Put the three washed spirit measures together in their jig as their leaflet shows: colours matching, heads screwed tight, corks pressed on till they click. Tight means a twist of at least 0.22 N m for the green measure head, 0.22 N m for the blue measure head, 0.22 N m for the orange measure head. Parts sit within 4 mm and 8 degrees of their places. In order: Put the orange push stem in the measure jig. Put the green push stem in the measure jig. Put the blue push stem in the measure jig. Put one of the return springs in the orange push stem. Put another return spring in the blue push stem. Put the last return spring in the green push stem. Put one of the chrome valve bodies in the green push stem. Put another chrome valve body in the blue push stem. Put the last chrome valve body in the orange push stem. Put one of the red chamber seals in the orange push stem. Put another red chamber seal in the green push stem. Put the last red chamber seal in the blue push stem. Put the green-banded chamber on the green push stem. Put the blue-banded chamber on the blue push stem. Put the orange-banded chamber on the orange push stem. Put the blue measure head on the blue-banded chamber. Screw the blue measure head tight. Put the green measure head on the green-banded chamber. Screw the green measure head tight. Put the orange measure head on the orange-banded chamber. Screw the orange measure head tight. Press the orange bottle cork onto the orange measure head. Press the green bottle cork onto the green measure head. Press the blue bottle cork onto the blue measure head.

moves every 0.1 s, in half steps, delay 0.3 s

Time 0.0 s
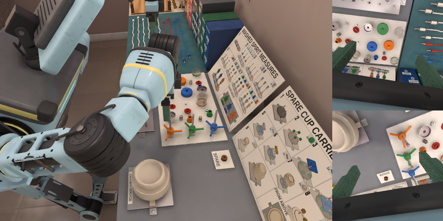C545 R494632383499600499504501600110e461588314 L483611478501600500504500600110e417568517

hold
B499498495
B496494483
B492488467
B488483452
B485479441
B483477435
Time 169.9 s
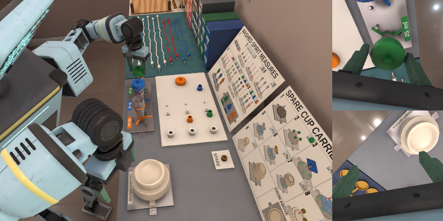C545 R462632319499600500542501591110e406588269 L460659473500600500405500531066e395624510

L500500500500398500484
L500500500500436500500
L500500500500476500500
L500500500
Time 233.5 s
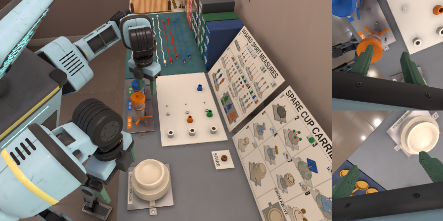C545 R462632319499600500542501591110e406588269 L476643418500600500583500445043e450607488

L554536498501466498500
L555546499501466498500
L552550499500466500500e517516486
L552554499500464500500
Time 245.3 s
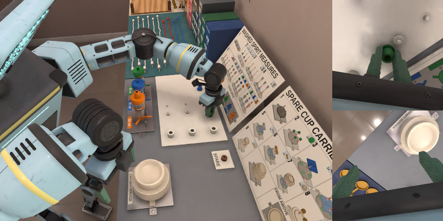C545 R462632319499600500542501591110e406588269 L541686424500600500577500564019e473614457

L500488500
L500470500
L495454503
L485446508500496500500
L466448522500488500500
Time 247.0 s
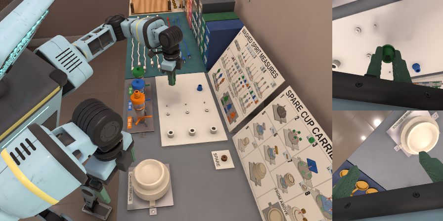C545 R462632319499600500542501591110e406588268 L498657450501600500536500593019e440615497

L435474540500478503500e448526519
L448478532500482503500e452502517
L449480533500482503500e445486519
L441480537502480501500e434484520
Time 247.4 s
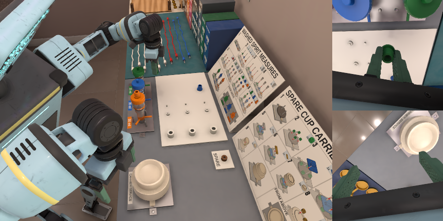C545 R462632319499600500542501591110e406588269 L480650461501600500515500599019e425626504

L437480538500478500500e425486518
L445492532500480500500e433494512
L458506525499486502500e448502506
L478508513
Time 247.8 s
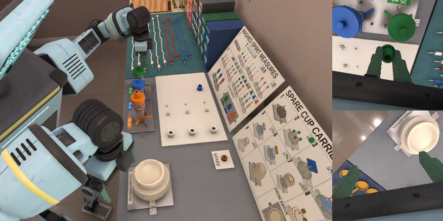C545 R463633319499600500542501591110e406588268 L468646469501600501501499600019e413625508

L495504503500498500500
hold
hold
L500516500
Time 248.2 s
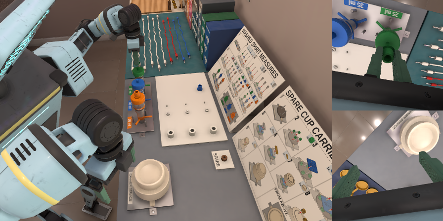C545 R462632319499600500542501591110e406588269 L460646473500600500492500600019e401625510

L499532502
L499534502
L500530500
L501524498
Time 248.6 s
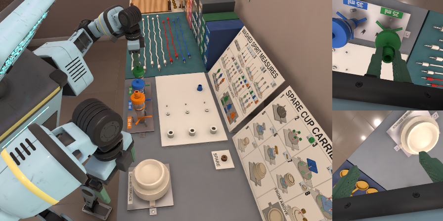C545 R462632319499600500542501591110e406588269 L460649473500600500492500600019e400625510

L500520500
L500516500
L500518500
L502520501
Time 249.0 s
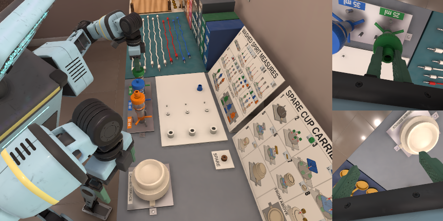C545 R462632319499600500542501591110e406588269 L460655473501600500492500600019e397626510

L502518501
L500512500
L500504500
L500498500
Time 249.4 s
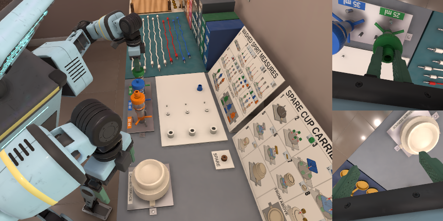C545 R462632319499600500542500591110e406588269 L460655473501600500492500600019e397626510

L500494500
hold
L500496500
hold
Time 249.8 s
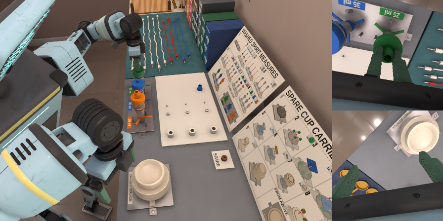C545 R463632319499600500542501591110e406588269 L460654473500600500492500600019e398626510

hold
L500502500
L500504500
L500504500
L500504500500500500517
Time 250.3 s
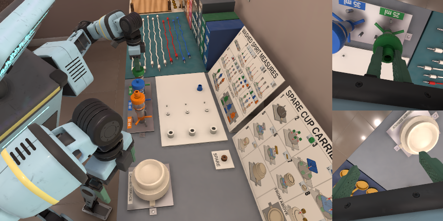C545 R462632319499600500542501591110e406588269 L460654473500600500492500600019e398626510

hold
hold
hold
L500496500
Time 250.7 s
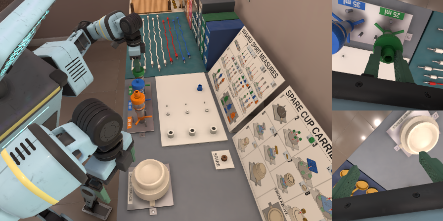C545 R462632319499600500542501591110e406588269 L460655473500600500492500600036e397626510

L500482500
L506466499
L524460499
L544466497
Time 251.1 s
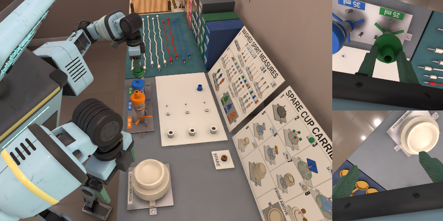C545 R462632319499600500542501591110e406588269 L460654473500600500492500600036e398626510

L564492498
L578520497
L589538496e561478489
L598544495
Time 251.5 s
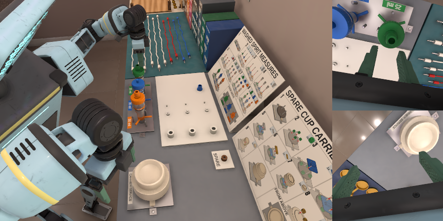C545 R462632319499600500542501591110e406588269 L467647473501600500492500600036e405625509

L600548495500500500500
L600550495
L602550496
L602548496
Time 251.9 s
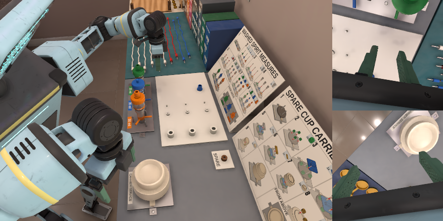C545 R462632319499600500542501591110e406588269 L490656472499600500492500600036e423620505

L602548496
L600550495
Re500502500 L600550495e578484440
L596546497
